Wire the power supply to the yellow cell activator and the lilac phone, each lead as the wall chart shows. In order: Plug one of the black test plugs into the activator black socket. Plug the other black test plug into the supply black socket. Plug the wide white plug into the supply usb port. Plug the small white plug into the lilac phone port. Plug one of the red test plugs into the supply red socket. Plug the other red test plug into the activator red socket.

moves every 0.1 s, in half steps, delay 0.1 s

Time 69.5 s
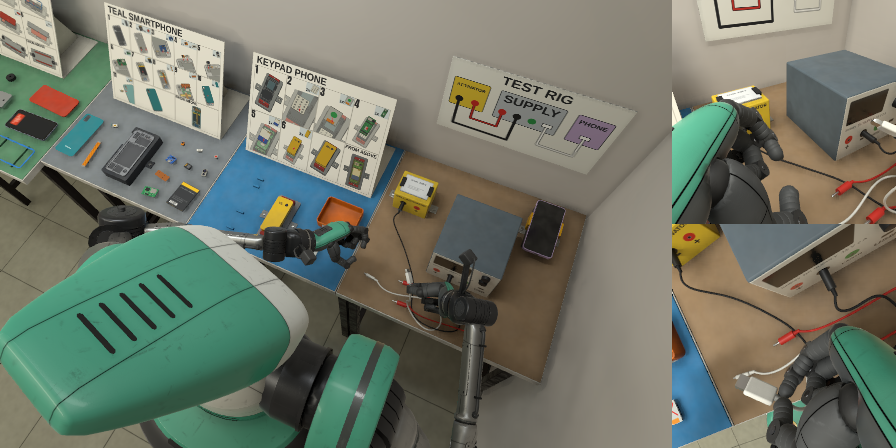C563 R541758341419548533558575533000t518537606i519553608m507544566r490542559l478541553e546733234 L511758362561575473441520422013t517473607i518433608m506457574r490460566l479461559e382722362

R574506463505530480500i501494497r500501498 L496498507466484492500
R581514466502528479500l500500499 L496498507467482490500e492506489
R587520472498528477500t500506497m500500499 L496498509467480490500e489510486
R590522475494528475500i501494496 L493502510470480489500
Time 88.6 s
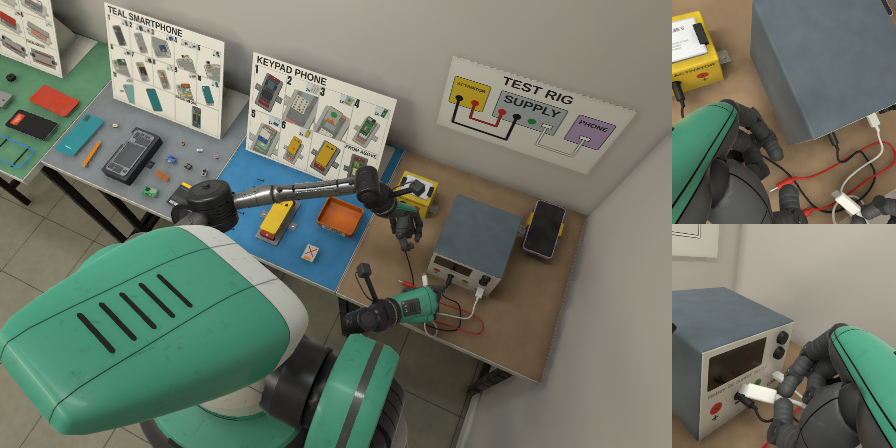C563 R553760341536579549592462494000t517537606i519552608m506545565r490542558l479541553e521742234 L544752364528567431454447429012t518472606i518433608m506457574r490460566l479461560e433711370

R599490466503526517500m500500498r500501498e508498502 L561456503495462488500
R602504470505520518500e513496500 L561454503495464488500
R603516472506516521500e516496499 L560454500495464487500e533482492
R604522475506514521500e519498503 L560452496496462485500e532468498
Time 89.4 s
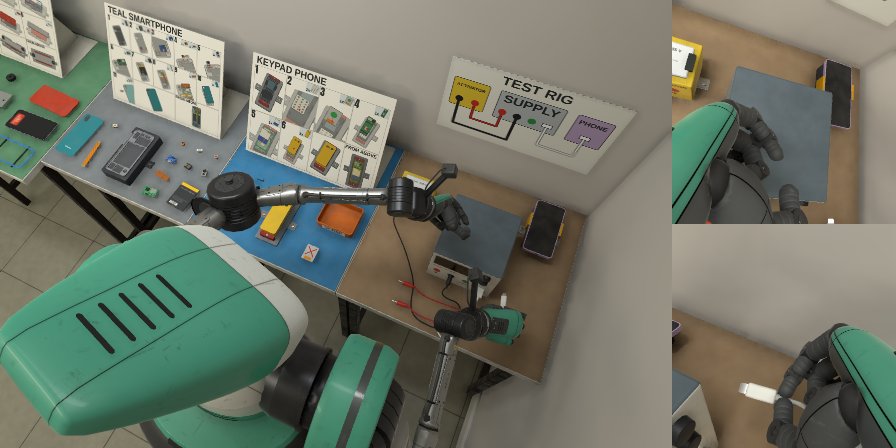C563 R596765330522585547594494468000t517537606i519552608m506545563r490543556l478541551e529741235 L572731365572553455487447416012t518472606i518433608m506457574r490460566l479461560e448700367

R572540544506510534500e551512578 L535470497498480490500e528466489
R557540561505508536500e552508590 L516484499498490495500
R548540570505506536500
R543540575505504536500
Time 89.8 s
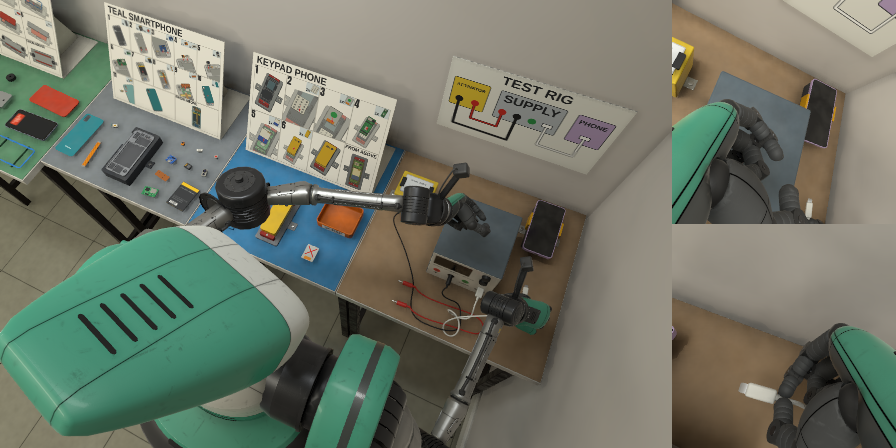C563 R610774340503586550591519462000t517537606i519552608m506545563r490543556l478541551e539743251 L579726365580549464494447415012t518472606i518433608m506457574r490460566l479461560e454693365

R539538570505504531500
R531534560504502520500
R523528549502502510500
R515520537
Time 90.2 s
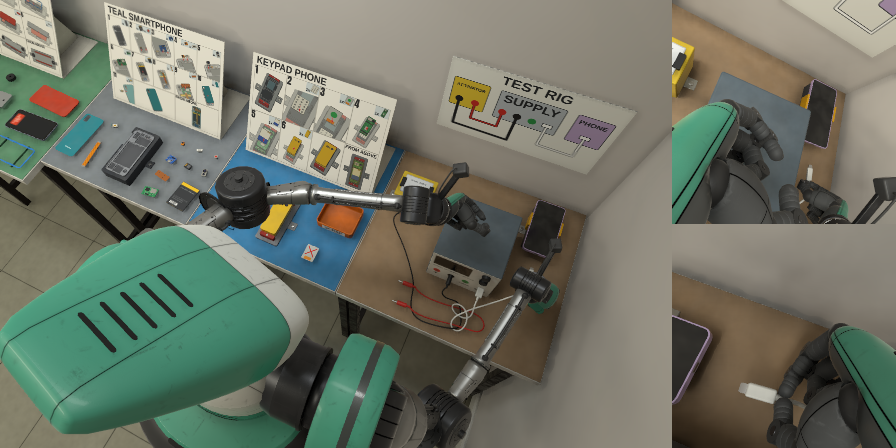C563 R617782354487583553584538461000t517537606i519552608m506545563r490543556l478541551e547741270 L579726365580549464494447415012t518472606i518433608m506457574r490460566l479461560e454693365

R508512524
R504504511i501495497
Rt501503498i501496498
Rt501503499i501497499m500500501r500499501l500500501
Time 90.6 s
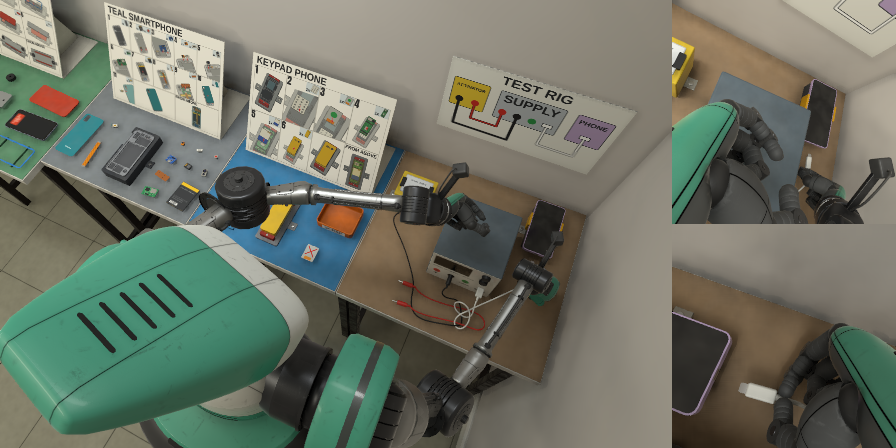C563 R619784359487584553584538461000t517537606i519552608m506545563r490543556l478541551e549740276 L579726365580549464494447415012t518472606i518433608m506457574r490460566l479461560e454693365

Rm500500503r500499502
Rt500503499l500499502
R502500505501502498500i500497498r500500502
R505500513500508496500
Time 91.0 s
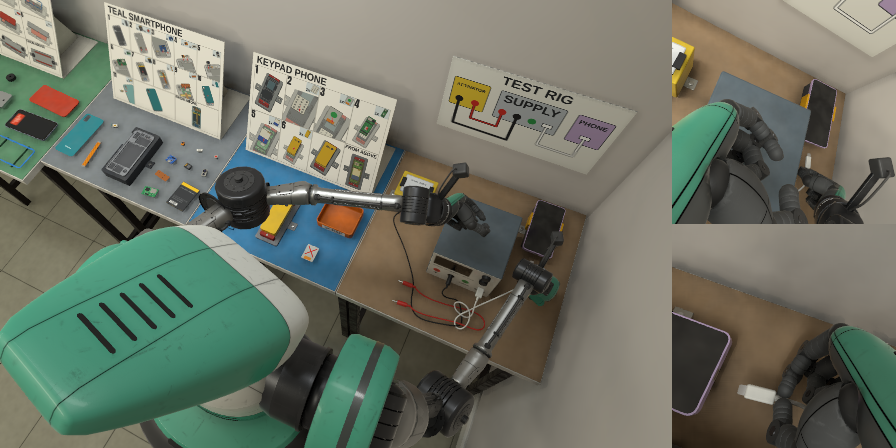C563 R619784359487584553584538461000t517537607i520552608m506545565r490542558l478541553e549740276 L579726365580549464494447415012t518472606i518433608m506457574r490460566l479461560e454693365

R508500520501512494500
R509500522504514493500
R505500516503510495500
Rm500499501
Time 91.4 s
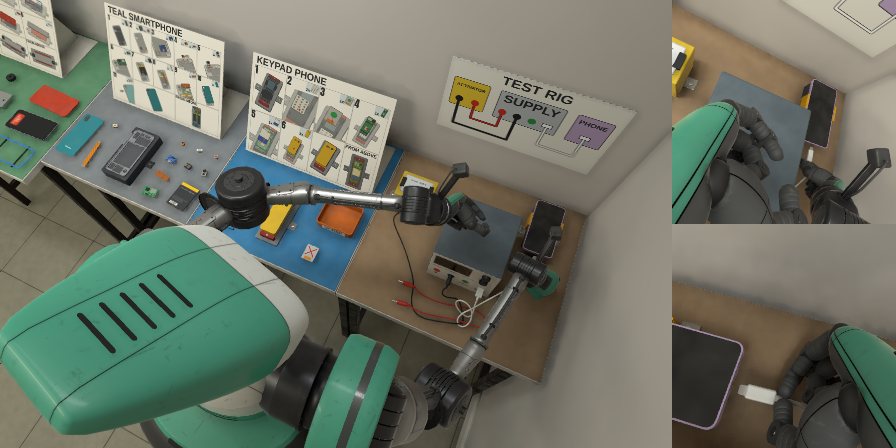C563 R621784363495583555582535454000t517537606i519552608m506545566r490542559l478540553e548739280 L579726365580549464494447415012t518472606i518433608m506457574r490460566l479461560e454693365

hold
R500498500
hold
R500498500500502500500
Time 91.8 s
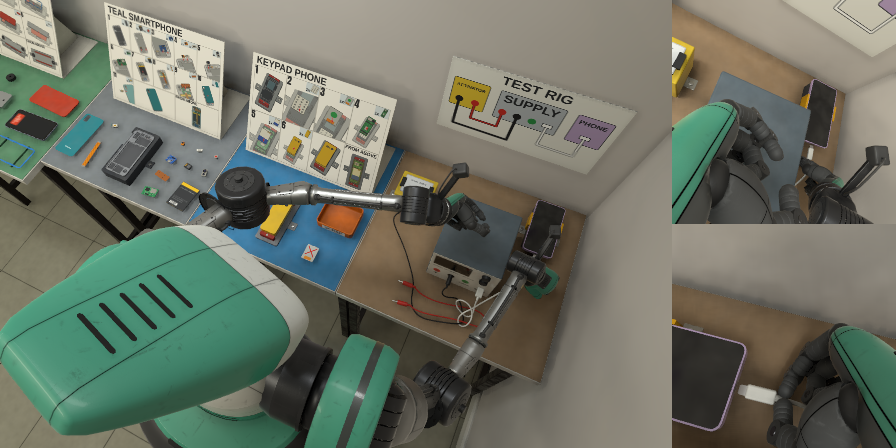C563 R621784363496583555582535454000t517537606i519552608m507544566r490542559l478540553e548739281 L579726365580549464494447415012t518472606i518433608m506457574r490460566l479461560e454693365

R500498500503506499500
R501498503
R502498505
R504498511
